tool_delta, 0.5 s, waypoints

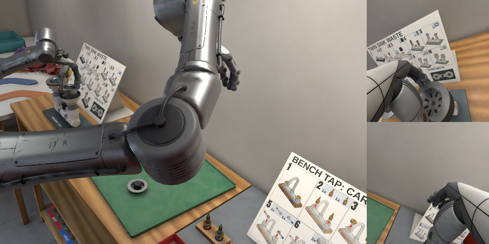R 79 353 770, 0 100 0, 89 0 47, 104, tips 9 -10 133, 25 112 135, 7 113 135, -11 113 131. L -462 626 1307, -6 99 -16, -36 -17 -92, 83, tips 11 -2 134, 26 -101 136, 7 -101 135, -11 -46 61. Base. Camera 843, 3 51 86, 100 -5 0

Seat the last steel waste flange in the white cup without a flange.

R500500500500500500500 L500497508500500500485t500491501i500503500m500504500r500501501
